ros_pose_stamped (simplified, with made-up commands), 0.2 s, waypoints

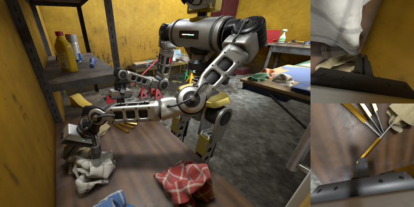R 384 -233 847, 17 1 -98, 98 3 17, 0. L 668 18 873, 66 -26 -71, 75 10 65, 3. Base. Camera 590 515 1269, -46 -76 -46, -85 52 -2
right_pose: {position: {x: 0.3838, y: -0.2330, z: 0.8475}, orientation: {x: 0.695, y: 0.714, z: 0.065, w: 0.058}}
right_gripper: {position: 0.0000}
left_pose: {position: {x: 0.6675, y: 0.0179, z: 0.8728}, orientation: {x: 0.653, y: 0.655, z: 0.152, w: 0.348}}
left_gripper: {position: 0.0031}
base: {forward: 0.0000, left: 0.0000, turn_left: 0.000}

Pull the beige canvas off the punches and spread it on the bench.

right_pose: {position: {x: 0.3782, y: -0.2379, z: 0.8315}, orientation: {x: 0.699, y: 0.712, z: 0.048, w: 0.050}}
left_pose: {position: {x: 0.6764, y: 0.0326, z: 0.8768}, orientation: {x: 0.646, y: 0.660, z: 0.164, w: 0.346}}
left_gripper: {position: 0.0006}
